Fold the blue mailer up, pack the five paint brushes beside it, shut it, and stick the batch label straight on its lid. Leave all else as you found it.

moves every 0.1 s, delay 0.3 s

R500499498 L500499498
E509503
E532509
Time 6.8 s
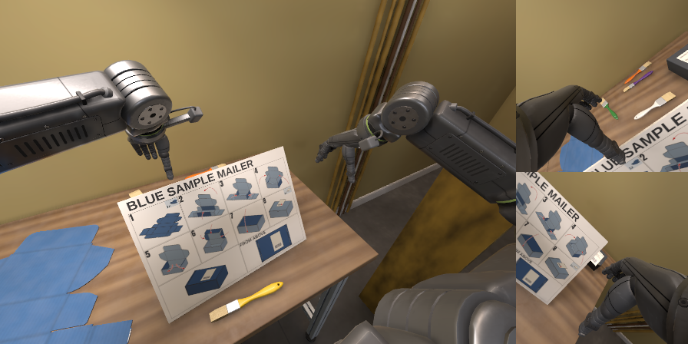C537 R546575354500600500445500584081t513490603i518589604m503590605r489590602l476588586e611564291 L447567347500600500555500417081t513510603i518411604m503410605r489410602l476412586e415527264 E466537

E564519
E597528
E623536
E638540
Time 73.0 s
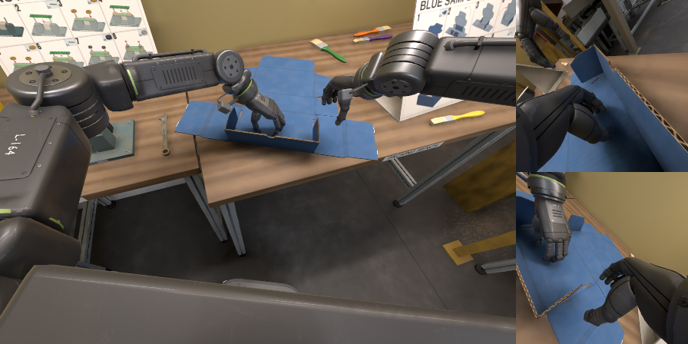C558 R546588352497600505470495595057t513505604i517574605m503574605r489574602l477575592e610530278 L504611356500600500400500507024t514471603i517439605m503431604r490424602l478425592e424553315 E506557

R503502506503496500500 Lt500504499
R500500501 L499499499
hold
hold
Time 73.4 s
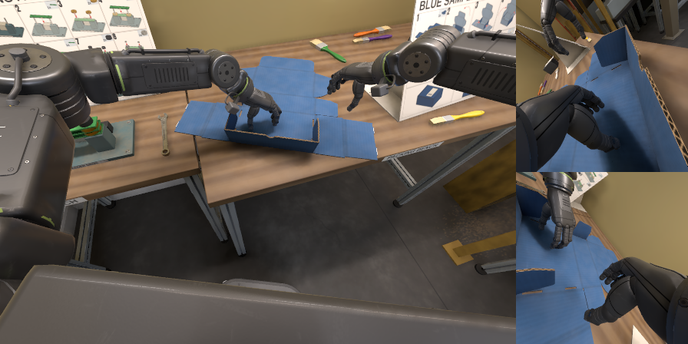C558 R553589364495599513443487581056t513505604i517574605m503574605r489574602l477575592e611536279 L502609361500600500404500472059t513496605i517425605m503424605r490424602l478425592e421547315 E506557

R501502503501499499500 L499499500500498500500
R506514522505491495500 L498500506500485500500
R512527543509483491500 L496501511500474500500
R516536555512479489500 L496506511500476500500
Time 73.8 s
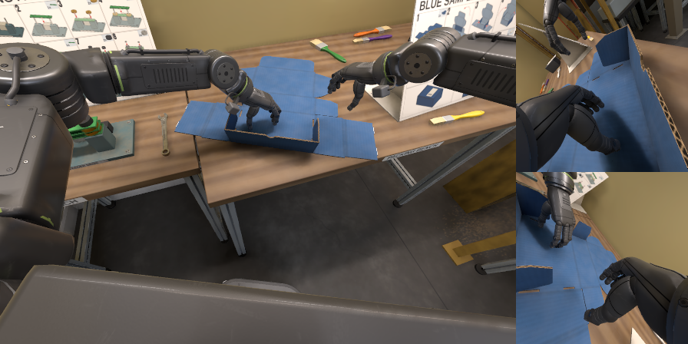C558 R554589365495599514442485580056t513505604i517574605m503574605r489574602l477575592e611536279 L502609362500600500404500472060t513497604i517425605m503424605r490424602l478425592e421547315 E506557

R516538555513479489500 L497512507500486500500
R511527538510486492500 L498516504
R505514518 L498517501
R501504504 L498512499e505505502
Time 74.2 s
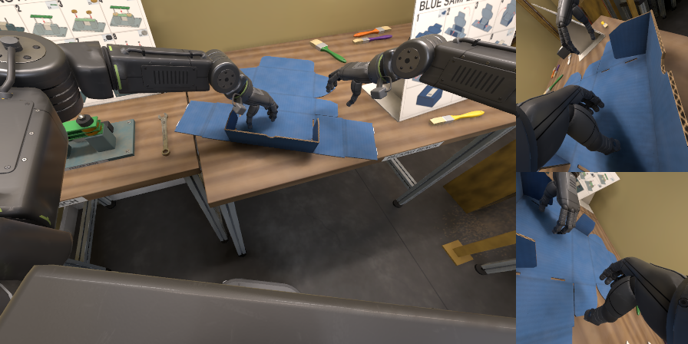C558 R558598379501597523427485566056t513505604i517574605m503574605r489574602l477575592e603548289 L502610365500600500414500450060t513497604i517425605m503424605r490424602l478425592e422543315 E506557

hold
Li501499500
hold
hold
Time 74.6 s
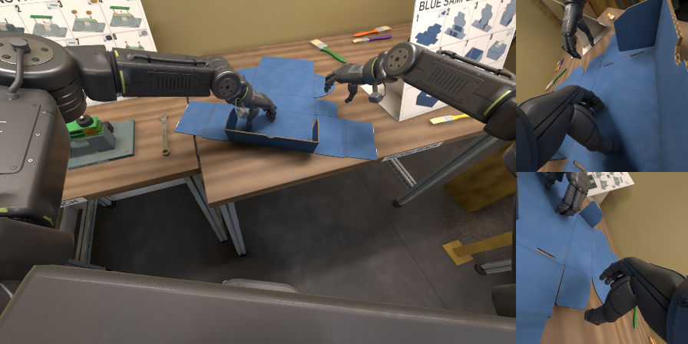C557 R560603387503595530420484558056t513505604i517574605m503574605r489574602l477575592e600553293 L501613367501600501415501447060t512497604i517425605m503425605r490424602l478425592e423544316 E506557

Lt501500501m499499501
Rt500499500m500499500
Rt500496500i499504500m500490498r500495499l500499500 Lm499498501
Rt500491500i497510500m501472484r500476491l502484502
Rt500487499i496513499m502466469r502462472l505463490 Li501499500
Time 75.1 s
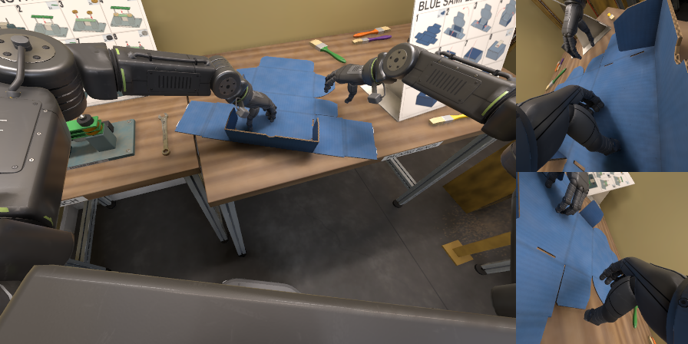C557 R560603387503595530420484559056t513505604i517574605m503574605r489574602l477575592e600553293 L502613367500600501415501447060t512497604i517425605m504425605r490424602l477425592e423544316 E506557

Rt500488499i496510498m502474464r502467458l506460469
Rl503476457
Ri499502499l499496469 Lt501500500
Rm500499495l499502485 Lm499497502
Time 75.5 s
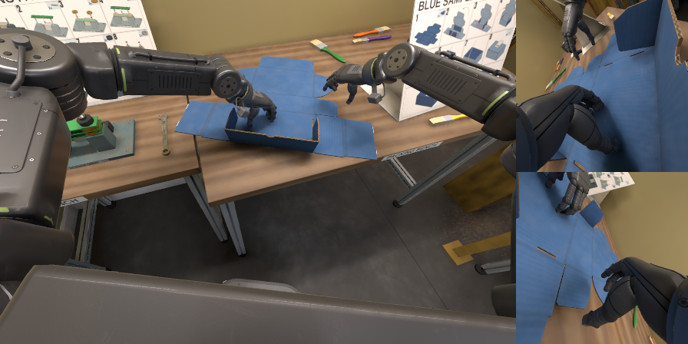C557 R560603387503595530420484559056t512497604i515584605m504547590r489550593l479557594e600553293 L502613367500600500415500448059t512497605i517425605m504425605r490424602l477425592e423543316 E506557

Rm500500496r500500498l500501496
Rt500504501i500498501r500501497l501500498 Lm498497502
Rt500509500i500493499
Rt500512496i500488492 Li499500500m498496502
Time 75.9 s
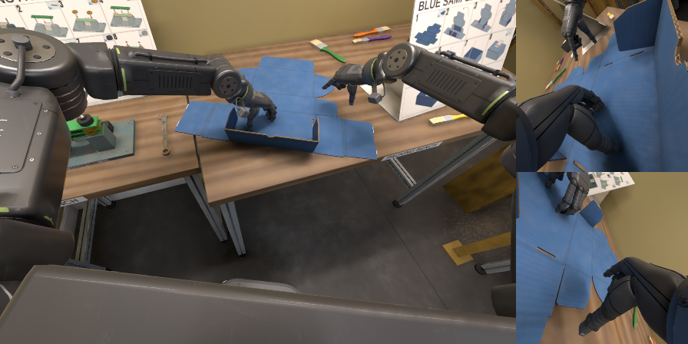C557 R560603387503595530420484559059t512490603i513587605m505536565r491533559l482533551e600553293 L502613367500600501415500448060t512497605i518424605m504425605r490424602l477425592e423543316 E506557

Rt500513489i500488489 Lt502500500
Rt500511487i500490487
Rt500507491i500497494 Lm499495501
Rt500504495i500497496
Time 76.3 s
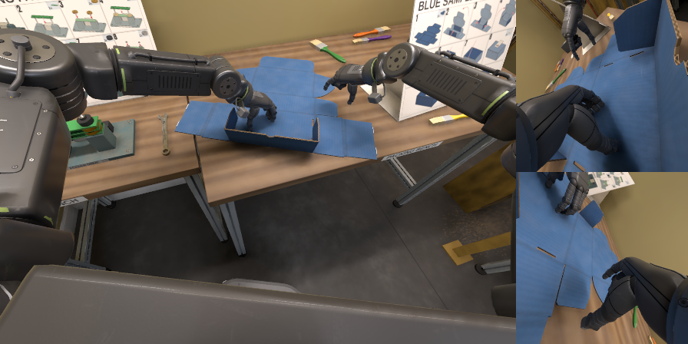C557 R560603387503595530420484559046t513498604i513578604m505536562r491534556l482533550e600553293 L502613367500600501415501448060t512497605i518424605m503425605r490424602l477424591e423543316 E506557

Rt500503500i500497499r500500499
Rt500498500i500500499 Lt502500500
Rt500501499i500499500
Lm499495502
Li500501500
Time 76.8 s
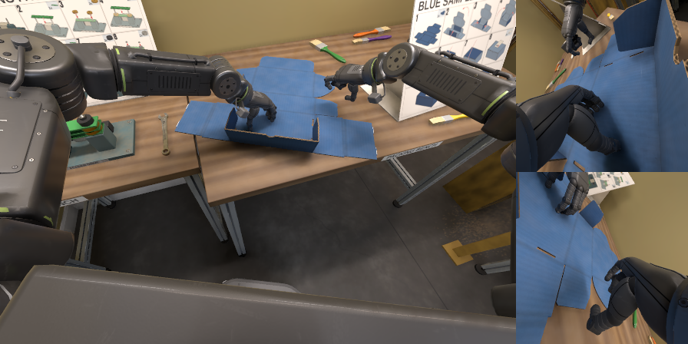C557 R560603387503595530420484559030t513510592i513568591m505536562r491534556l482533550e600553293 L502613367500600501415501448060t512497604i517424605m503425605r490424602l477424591e423544316 E506557

hold
Lm498494502
Ri500501500 Lt502500501
hold
hold
hold
Lt503500500
hold
Lm498493501
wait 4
Lt503501501
hold
R500501501 Lm498493501
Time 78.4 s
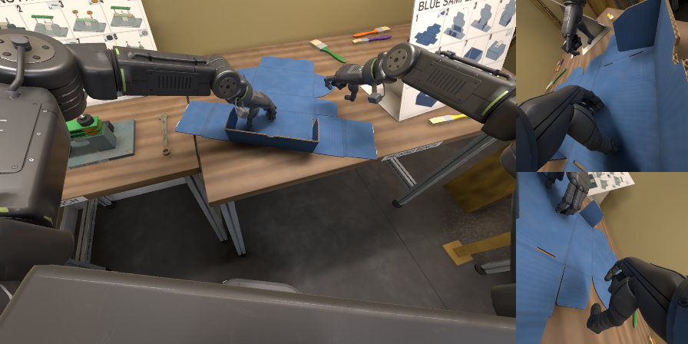C557 R560603388504595530420484559028t513511590i513568591m505536562r491534555l482533550e600553293 L502613367500600501415501448059t512497604i517425605m503425605r490424602l477424591e423544316 E506557

hold
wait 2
R500515502 Lt504501499
R501528503 Lm499492501
R501533502e493516504 Lt504502499
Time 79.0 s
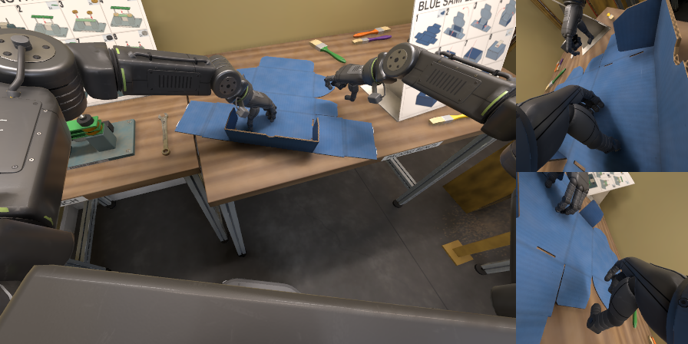C557 R560603388503595530420484559028t513511590i513568591m505536562r491534555l482533550e600553293 L502613367500600501415500448059t512496605i517425605m503425605r490424602l477424591e423543316 E506557

R501528502
R501520501
R499515500
R496509501
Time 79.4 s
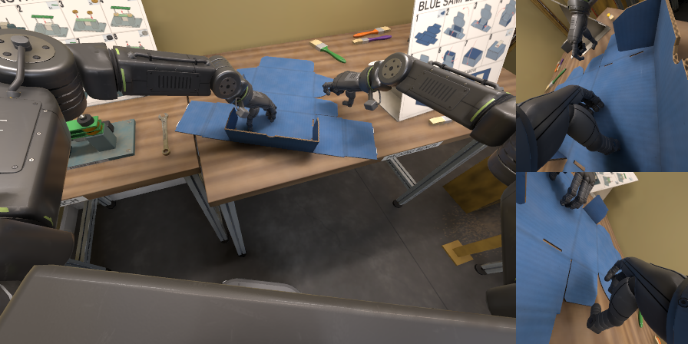C557 R561610388503595530420485558028t513511590i513568591m505536562r491534555l482533550e598557294 L502613367500600501415501448060t513497604i517425605m504424605r490424602l477424591e423544316 E506557

R493505502 Lt503502501m498492502
R492502502
R492502502t501499500
R494502502
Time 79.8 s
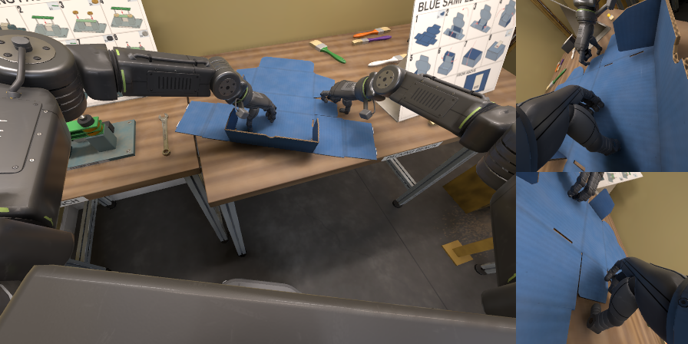C557 R560616388503595530420484558028t513512590i513568591m505536562r491534555l482533550e597560294 L501613367501600501415501448060t513497604i518425605m504424605r490424602l477424591e423544316 E506557

Lm498492501
hold
Rt502501500 L498512500
Rt503501500 Lt504502500
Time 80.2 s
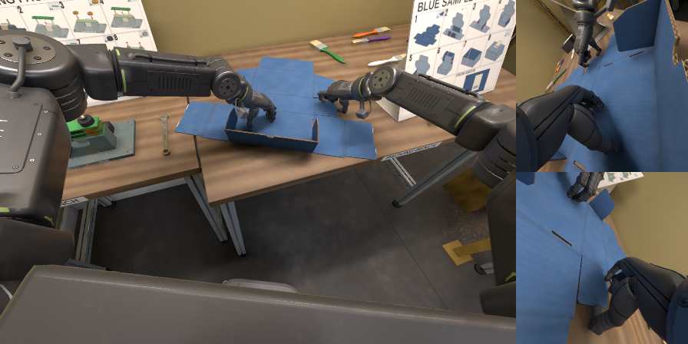C557 R559616389504595530420485559030t512510591i513568591m505536562r491534555l482533550e595560295 L501613367500600501415501448060t512497605i517425605m503425605r490424602l477424591e423544317 E506557

hold
R496500501501499502500t503502500
R496496500504498505500t503502500 Lm499491501
R496490500506497508500
R496486499508497510500t504503499 Lm499490501
R494482500507497509500t503504498
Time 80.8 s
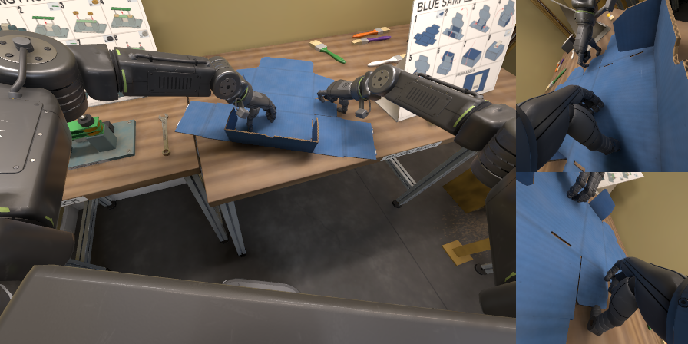C557 R558616389503595531420484558030t512510591i513568591m505536562r491534555l482533550e596561295 L501613367500600501415501448060t512497604i517425605m503425605r490424602l477424591e423544317 E506557

R491480500506497508500
R486477501504498506500 Lm499489501
R480476503t504504498 Lt504500500m499489501
R473478505500500500500t506504498e493482509 Lm499488501
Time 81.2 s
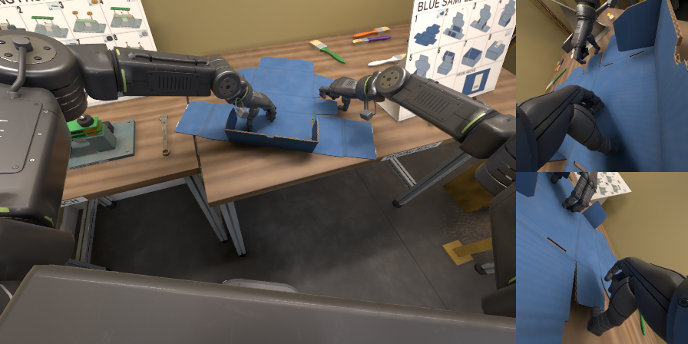C557 R558611389492592538420471553030t512509592i513568591m505536562r491534555l482533550e599563292 L501613367500600501415501448060t513498604i517425605m503426605r490424602l477424591e423544317 E506557

R468483506497501497500
R463491508495502495500
R460500509494503493500
R463502509494503492500t502499500 Lt504501501
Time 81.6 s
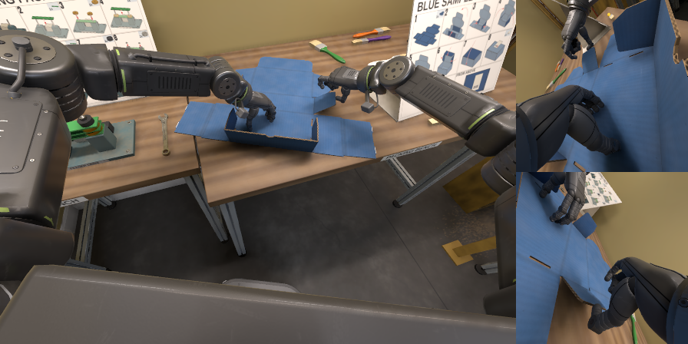C557 R553603390489591541421467551028t512512590i513568591m505536562r491534555l482533550e599561292 L501613367500600501415501448060t513497604i517425605m503425605r490424602l477424591e423544317 E506557

R465506507494503492500
R468512507495503493500t500498500
R470518506496502495500t499498500e468496515
R474523505t498498500e473505511
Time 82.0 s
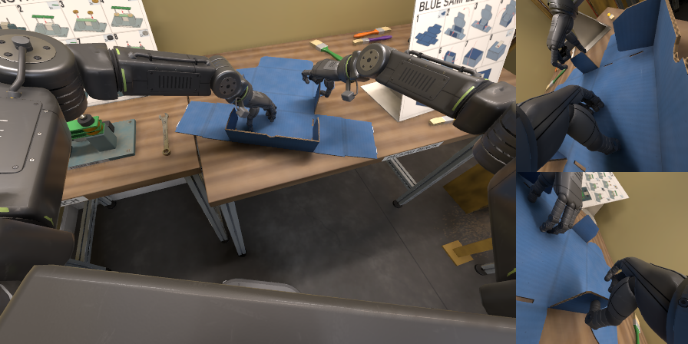C557 R540602392498594534420478556026t516514590i513568591m505536562r491534555l482533550e589552300 L502613367500600501415501448060t514497605i517425605m504424605r490424602l477424591e424544316 E506557

R479527504t498498500 Lt503502500
R486525503t498498500 Lt502502500
R493516502t498498500
hold
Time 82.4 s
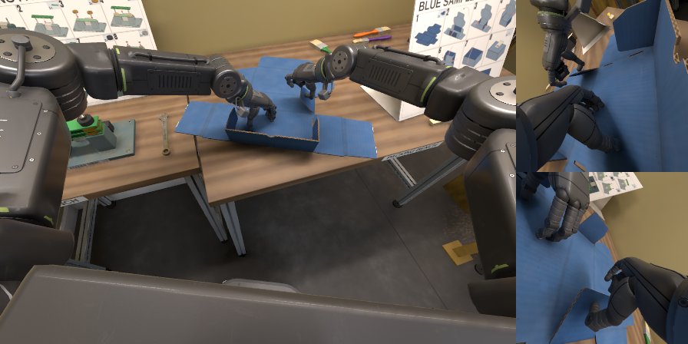C557 R530608394503595530420485558028t515512590i513568591m505536562r491534555l482533550e579553305 L502613367500600501415500448060t513496605i517425605m503424605r490424602l477424591e424544316 E506557

hold
Lm499491501
Lt502502499
hold
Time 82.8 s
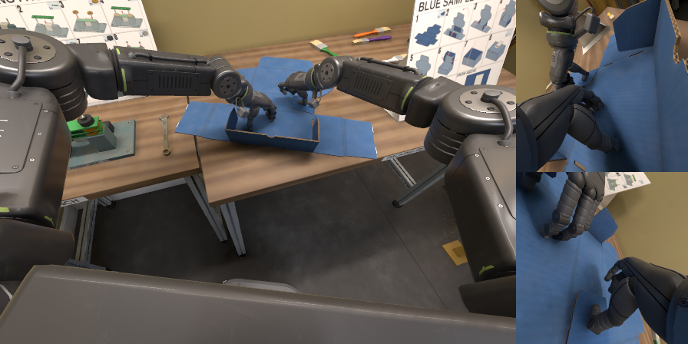C557 R527613394503595530420485558029t513510591i513568591m505536562r491534555l482533550e577556305 L502613367500600501415501448060t513497605i517425605m503424605r490424602l477424591e424544316 E506557

Rt500500499
Lt501502500
R501501500
hold
Lm499492502
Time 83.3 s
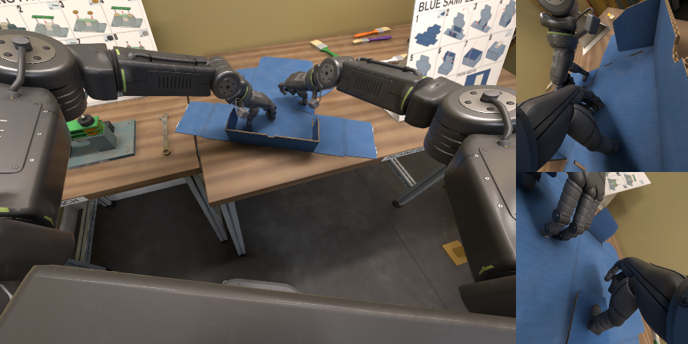C557 R528613395504595530420485558029t513511591i513568591m505536562r491534555l482533550e577556305 L502613367501600501415501448060t513497604i517425605m503423605r490424602l477424591e423544316 E506557

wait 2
R506487500
R513473500t500499500 Lm499492501
R522466498 Lt500502501
R529468496
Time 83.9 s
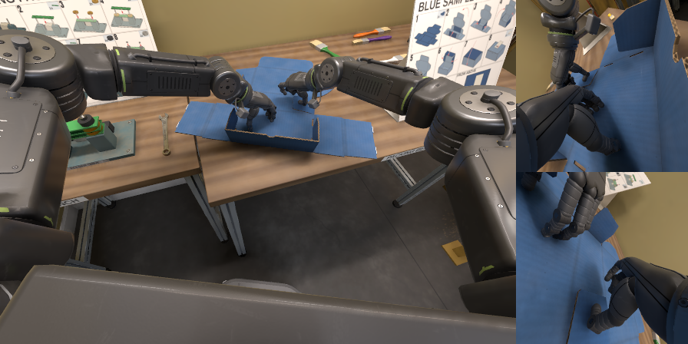C557 R528612394504595530420485558028t513511590i513568591m505536562r491534555l482533550e578555305 L502613367501600501415502448060t513497604i517425605m503424605r490424602l477424591e423544316 E506557

R533472495e524484489 Le502507501
R535474494t500501500 Lm500493501
R536475489
R538476482
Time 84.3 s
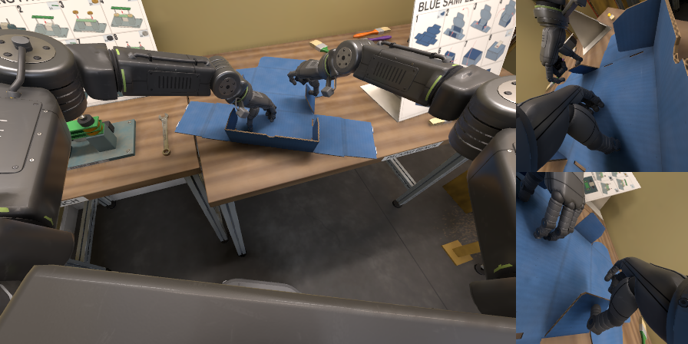C557 R535602394504595530420485558029t513511591i513568591m505536562r491534555l482533550e583551303 L502613367501600501415501448060t513497605i517425605m503424605r490424602l477424591e423544316 E506557

R544481471
R552488462
R555499455499500499500e549494455
R553508451499501499500
